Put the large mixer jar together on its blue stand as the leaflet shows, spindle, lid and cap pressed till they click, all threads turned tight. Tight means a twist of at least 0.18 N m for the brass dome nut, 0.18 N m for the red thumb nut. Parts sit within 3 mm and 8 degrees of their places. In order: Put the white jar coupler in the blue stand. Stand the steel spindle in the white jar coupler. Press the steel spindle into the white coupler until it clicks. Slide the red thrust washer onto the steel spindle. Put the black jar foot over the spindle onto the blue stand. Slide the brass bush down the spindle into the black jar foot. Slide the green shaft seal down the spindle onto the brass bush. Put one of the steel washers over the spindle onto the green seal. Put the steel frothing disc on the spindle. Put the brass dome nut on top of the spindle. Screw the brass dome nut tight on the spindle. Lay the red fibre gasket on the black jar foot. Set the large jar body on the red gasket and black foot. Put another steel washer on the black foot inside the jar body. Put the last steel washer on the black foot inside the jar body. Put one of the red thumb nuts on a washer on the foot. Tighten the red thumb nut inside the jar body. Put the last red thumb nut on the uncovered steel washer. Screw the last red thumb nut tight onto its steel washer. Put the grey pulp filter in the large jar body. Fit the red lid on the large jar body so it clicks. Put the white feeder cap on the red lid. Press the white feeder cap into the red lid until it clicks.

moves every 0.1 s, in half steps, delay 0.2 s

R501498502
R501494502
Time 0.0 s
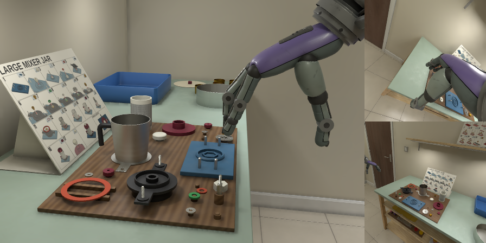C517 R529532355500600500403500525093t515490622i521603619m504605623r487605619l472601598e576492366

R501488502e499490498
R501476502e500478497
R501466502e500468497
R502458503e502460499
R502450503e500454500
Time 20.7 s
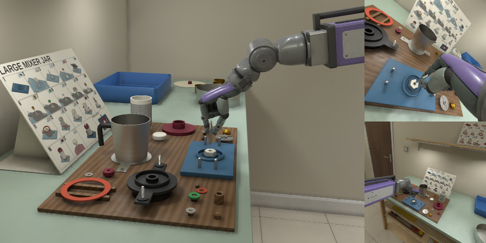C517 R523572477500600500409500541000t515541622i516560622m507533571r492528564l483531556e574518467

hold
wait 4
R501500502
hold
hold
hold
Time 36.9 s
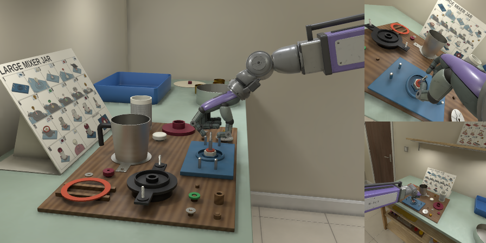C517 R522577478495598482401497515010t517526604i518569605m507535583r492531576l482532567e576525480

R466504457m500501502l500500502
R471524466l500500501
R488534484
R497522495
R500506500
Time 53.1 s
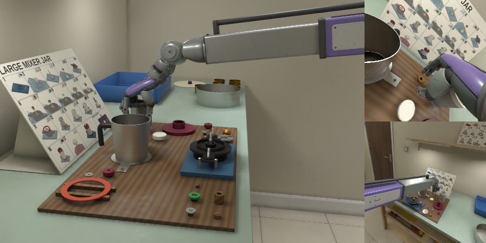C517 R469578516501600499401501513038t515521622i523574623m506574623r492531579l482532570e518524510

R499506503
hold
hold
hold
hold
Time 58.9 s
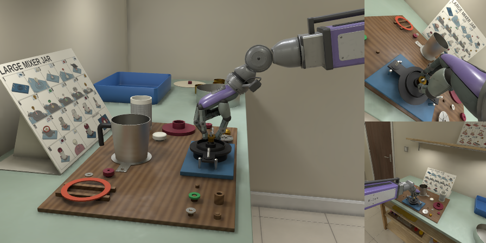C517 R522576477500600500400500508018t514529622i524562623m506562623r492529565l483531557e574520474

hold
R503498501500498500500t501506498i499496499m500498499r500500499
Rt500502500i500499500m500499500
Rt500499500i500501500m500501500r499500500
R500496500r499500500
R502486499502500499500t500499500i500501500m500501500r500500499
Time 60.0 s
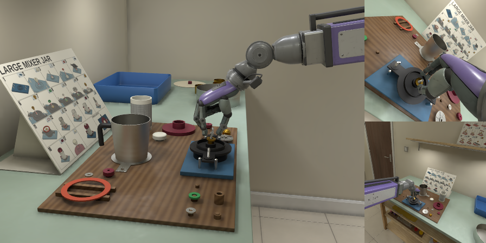C517 R522572478500600504400500507022t514527622i524565623m506564623r492529565l483531557e574517473

Rl500501509
Rt500503500i500498500m500498500r499503506l500501508
Rt500506500i500495500m500495500
R503498501t500506500l500501503
Rt500505500i500495499m500495500
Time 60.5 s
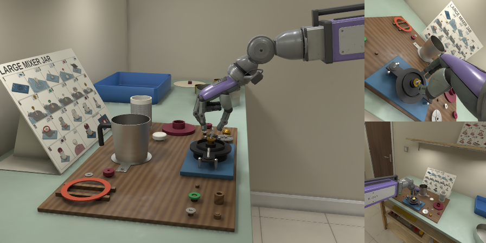C517 R522570478500600505400500507025t515527622i524567623m506567623r492530575l482531566e575515472

Rt500505500i500495499m500495500
Rt500503499i500499500m500499500
Rt501508496i499497499m500497498r500499497l501500498
Rt500502500i500501500m500499500r500499500l500501501
Rt500498501m500501500
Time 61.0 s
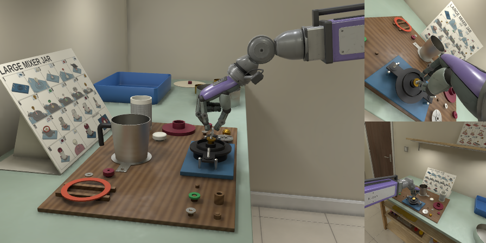C517 R522570477500600505400500508009t515535622i524560622m506560623r491532578l482532570e575515472

Rt500502500i500501501m500499500r500500499l500500501
Rt500499501i500503501m500500501r500500499l500500501
Ri500499500
Rt499499500i500501500m500501500
Rt500508497i499496499m500496498r500500498l501500499
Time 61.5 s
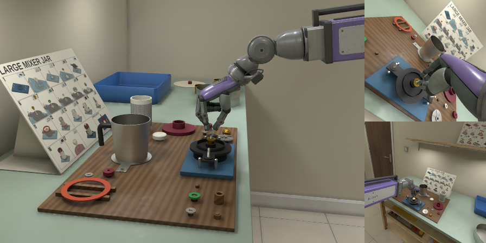C517 R522570477500600505400500508006t516539621i524561623m506558622r491531578l482532570e575515472

Rt499500500i500498500m500499500r501500500l501500501
Rt500498501r500500501
Rr500500501
hold
R501502502r500500499
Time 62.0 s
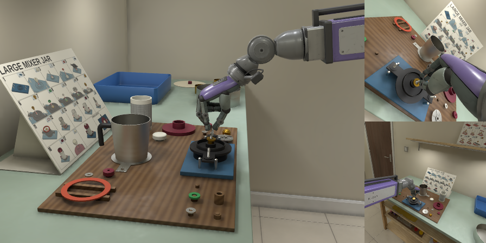C517 R522570477500600505400500508005t515538622i524559622m506558623r492531579l482532570e575515472

R501514502
R501528502
R503530501
R503526501
R503520501
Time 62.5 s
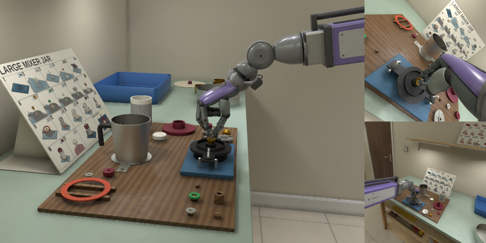C517 R522574478500600505400500508006t515537622i524559622m506558623r491531579l482532571e575518472

R503522501
R503530501i500499500m501501501
R503536501m501502501
R502534499
R502530499m500503502
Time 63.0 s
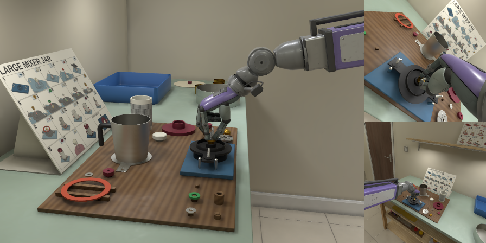C517 R522577478499600506400498508005t515537622i524558622m506557622r491531579l482532571e575521472

hold
Ri500501500
Rm501503503
Rt501499501m501504503
Rt502499501
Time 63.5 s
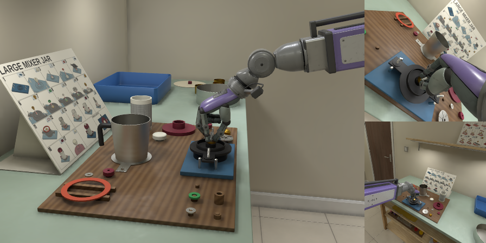C517 R523578478499600506400498508005t514537621i523558622m506557621r491531579l482532571e575522472

R503524501t501496501i501504501m500507504
R502512499t502492501i501508501m500512503
R502500499t502487501i500513501m500517503
R501498502t501486500i500513500m500520503
Rt499495500i499507500
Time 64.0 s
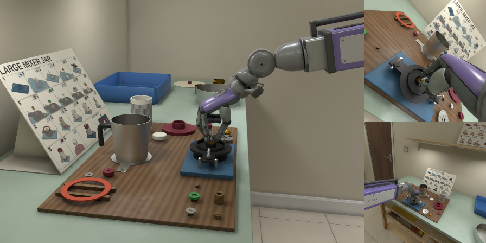C517 R523578478499600506400499508008t515536622i524560622m506557622r491531579l482532571e575522472

Rt499500499i500500499m500500499
Rt499503500i500497500m500493499
Rm500493498
Ri500498500m500496499
R502496499
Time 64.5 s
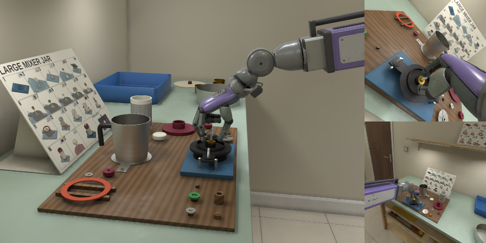C517 R523577478500600505400500508029t515526622i524569623m506571624r491531579l482532571e575522472

R502482499
R501466497t500498500i500502500m500502500
R495456480500496500500t500496500i500504500m500504500
R490456455497490499500
R483478424497486499500
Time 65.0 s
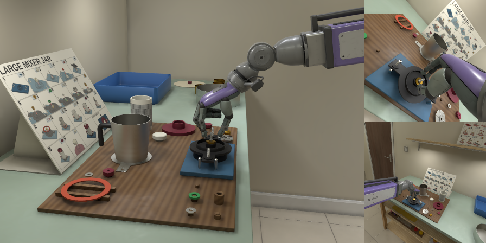C517 R523572477500600505400500507028t515526622i524569623m506569623r491531579l482532571e575519472

R477502405497482499500
R474520397496480500500
R475530399496480500500
R476534400496480500500
R475536399496480500500
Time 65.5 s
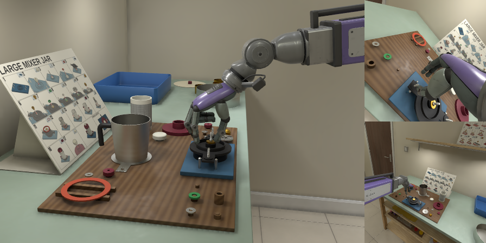C517 R517571453500600503400500492034t515523622i524572623m506572623r491531579l482532571e570516459

R478540404496482500500
R480540410496484500500
R484534433496488500500
R491528461498492501500
R497514483
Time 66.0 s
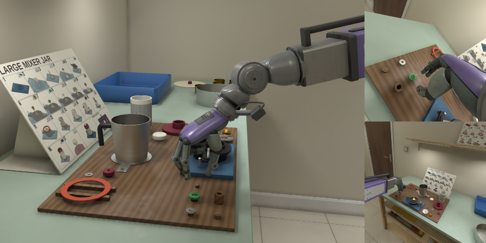C517 R510582427500600501403500476034t515523622i524572623m506572623r491531579l482532571e561525442

R501504497498498501500
hold
hold
R501498502
hold
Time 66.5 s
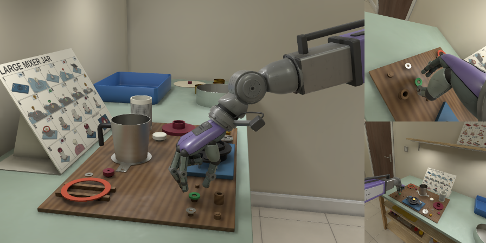C517 R509585424500600500404500473034t515523622i524572623m506572623r491531579l482532571e560528438

hold
R501510502
R502522503
R502526503
R502522503
R501514502
R501504502
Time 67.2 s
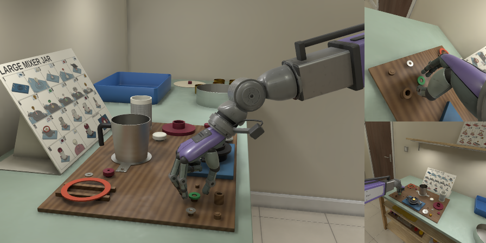C517 R510589424500600500404500473034t515523622i524572623m506572623r491531579l482532571e559532439

hold
Rt500503500i500498500m500498500
Rt500506500i500495500m500495500
Rt500506500
Rt500505500i500495500m500495500
Rt500505500i500495500m500495500
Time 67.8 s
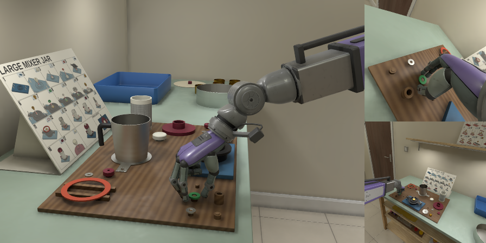C517 R510591424500600500404500473027t515527622i524569623m506569623r491531579l482532571e559533439

Rt500504500i500495500m500495500
Rt500500499i500499500m500495500
Rt500503499i500498500m500499500
Rt501507498i499496500m500499499r500499496l501500498
Ri499497499l501499497
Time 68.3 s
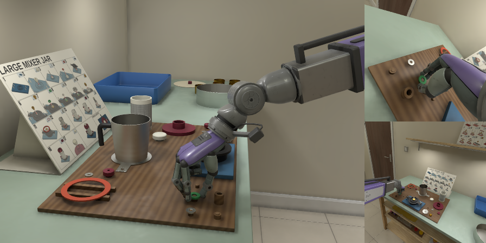C517 R509591424500600500404500473020t515529623i524565623m506564623r491531579l482532571e559533439

Rm500498499r500499496l501499496
Rr500499496l501500497
Rr500499496
Rr500499496l501500498
hold
R501494502
R502474503
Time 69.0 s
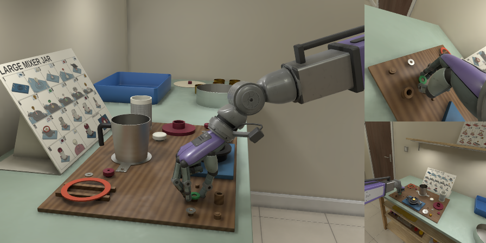C517 R510591424500600500404500473019t515530622i523564623m506564623r492530573l483531565e559533439

R504452511
R512432540
R517420569
R525430594
R528448611t501507498i500496499m500497499r500500497l501500499
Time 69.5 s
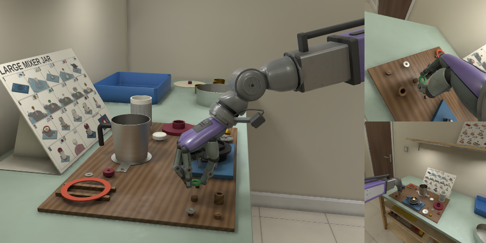C517 R510581428500600500404500473019t515530622i523564623m506564623r492529572l483531564e561526442

R527466618
R530476622
R531482621
R528486616
R522496589
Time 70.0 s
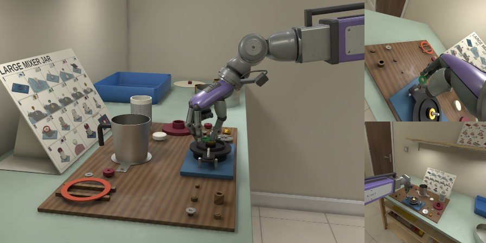C517 R517569457499600499404499473018t515531622i524564623m506564623r492529570l483531562e568515466

R515506558
R508506530
hold
hold
hold
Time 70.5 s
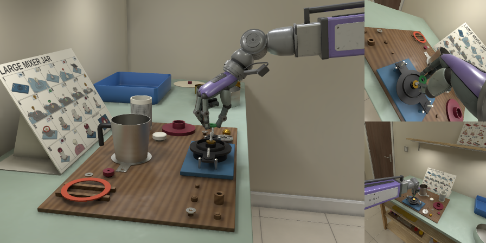C517 R522568477500600499404499473018t515531622i524564623m506564623r492529570l483531562e572514482

R501498502
hold
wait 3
R501514502
R501526502
R501530502
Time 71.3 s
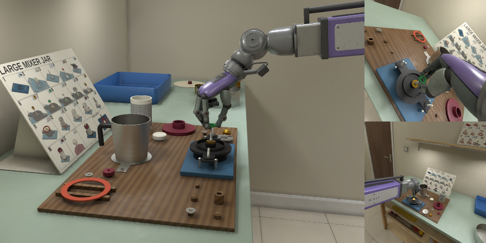C517 R522568477500600500404500473018t515531622i524564623m506564623r492529570l483531562e572514482

R501528502
R501526502
R503522501
R503512501
hold
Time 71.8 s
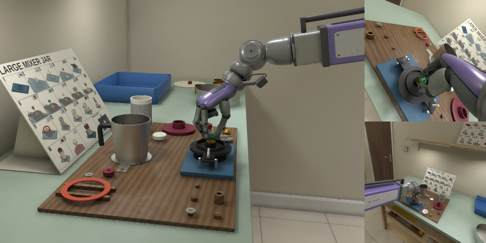C517 R522575478500600500404500473018t515531622i524564623m506564623r492529570l483531562e572521483

R500500500
hold
hold
R501498502500498500500t501505499i499497500m500498499
Rt500502500i500499500m500499500r500500499
Rt500499500i500500499m500501500r500500501l500500501
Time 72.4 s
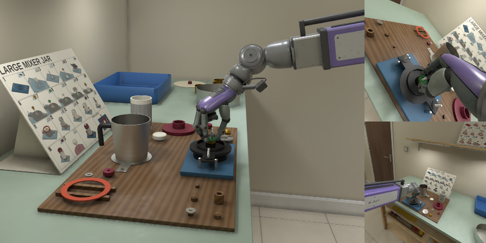C517 R522578478500600500404500473018t515531622i524564623m506564623r492529570l483531562e572522482

R503496501i500501500r499500500l499500500
R503484501503500501500t500499500m500501500r500500499l501500500
R503470501505500501500t500499500i500502500m500501500r500500499l501500500
R502462499505502501500t500498500m500502500l501500500
R502464499505502501500
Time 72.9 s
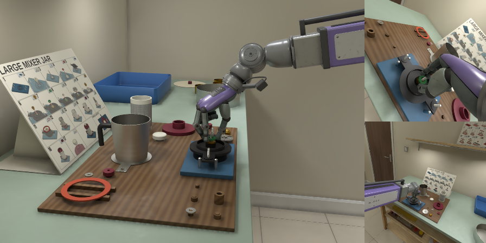C517 R522576478500600501404500472021t515529622i524566623m506565623r492529570l482531562e572521482

R502478499m500502500r500501503l500500502
R501492502503500501500l500501506
Rr499501503
Rt500503500i499496500m500498500r499501505l500502506
Rt500506500i499493499m500495500r499501504
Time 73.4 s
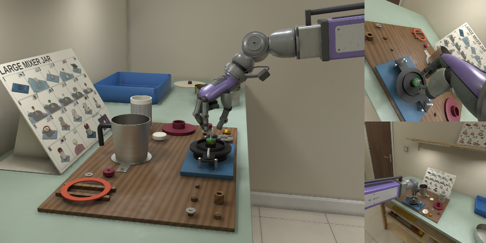C517 R523570478499600505404500473025t515527622i524567623m506567623r492530573l483531564e573515480

Rt500506500m500495500l500501503
Rt500506500i500495499m500495500
Rt500505500m500495500
Rm500496500
hold
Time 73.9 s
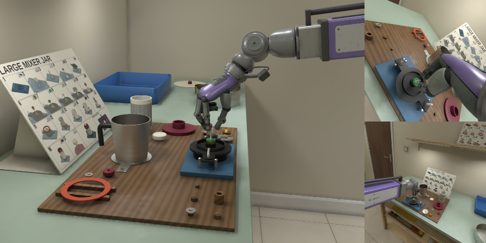C517 R522570478499600505404500473014t515532622i523561622m506563623r491531578l482532570e573515480

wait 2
Rt500503499i500504501m500498500
Rt501509497i500501500m500496498r500499498l501500499
Rt500500499i500501500m500500499r500500499l500500501
R502502499t500499500i500502500m500501500
R502512499t500495501i500498500
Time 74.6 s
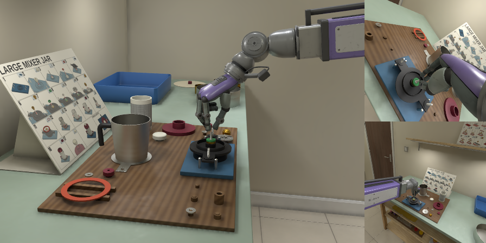C517 R522570478499600505404500473004t515539621i524561623m506557623r491531578l482532570e573515480

R501524502m500501501l501501501
R501528502
R503524501
R503520501
R503518501
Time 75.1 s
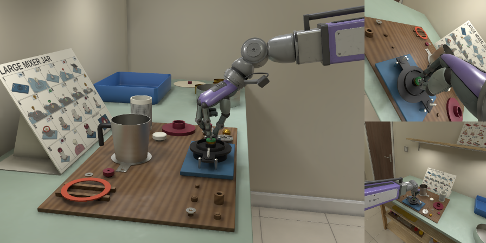C517 R522573478499600505404500473006t515537622i524559622m506558623r491532578l482532571e573519480

R503520501
R503524501
R504524502t500500501m500503502
R504524502t500501500
Rt501507498i500497499m500499500r500499498l501500499
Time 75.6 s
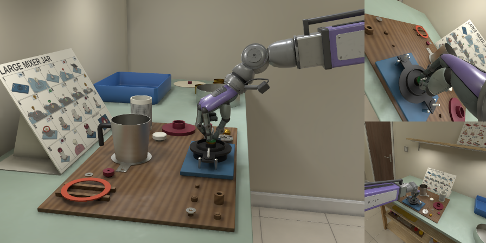C517 R523577478497600505404499473005t515537621i523557622m506556621r491532578l482532571e573522480

Rt502514495i499493498m500496499r500499496l501499496
Rt502516493i499492497m500494498l502499496
Rr500499496l502499496
Rt502514494i498491497m500498499r500499496l502500496
Rr500499496l501499496
